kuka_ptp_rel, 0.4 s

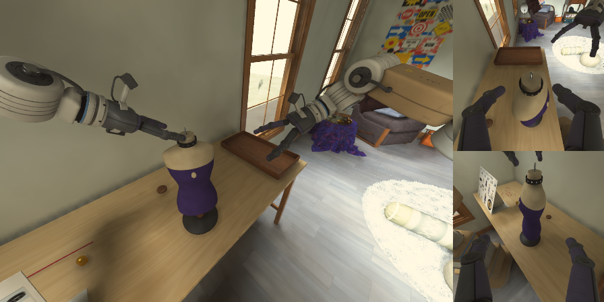R joints 106 26 -91 53 -69 57 133, 498 -113 400, -7 82 -56, 100 7 -2, 126, tips 0 -75 146, 0 74 147. L joints 115 52 -81 118 -58 2 -148, 471 150 453, 58 -58 -58, -70 -71 1, 82, tips 0 50 146, 0 -49 147. Torso joints 520. Base. Camera 109 0 646, 81 0 -58, 0 -100 0

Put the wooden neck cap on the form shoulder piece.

R: PTP_REL {A1 0.03, A2 -0.13, A3 -0.24, A4 -0.25, A5 0.07, A6 0.21, A7 -0.07}
L: PTP_REL {A1 -1.05, A2 3.78, A3 -0.75, A4 -2.78, A5 -3.42, A6 -3.10, A7 6.48}
L: GRIP(82.0)
